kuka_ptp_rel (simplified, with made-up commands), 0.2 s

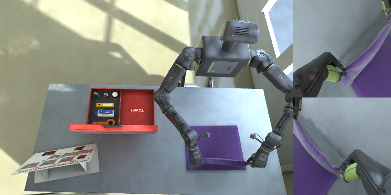R joints 70 33 -65 75 60 -54 20, 663 -146 966, 11 12 -99, 93 34 15, 0, tips 14 36 123, 17 51 125, 6 45 63, -10 43 56, -22 42 51. L joints 92 38 -102 75 80 -36 26, 661 173 966, 11 -11 -99, -93 34 -14, 0, tips 15 -38 125, 16 -54 126, 7 -45 63, -10 -43 56, -22 -42 51. Torso joints 433. Base. Camera 812 -476 2278, -40 0 -92, -3 100 2

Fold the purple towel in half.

R: PTP_REL {A1 -0.53, A2 0.67, A3 -0.09, A4 0.93, A5 0.78, A6 -0.30, A7 -0.95}
R: GRIP(0.6)
L: PTP_REL {A1 -0.41, A2 0.74, A3 0.01, A4 1.30, A5 0.24, A6 0.01, A7 -0.72}
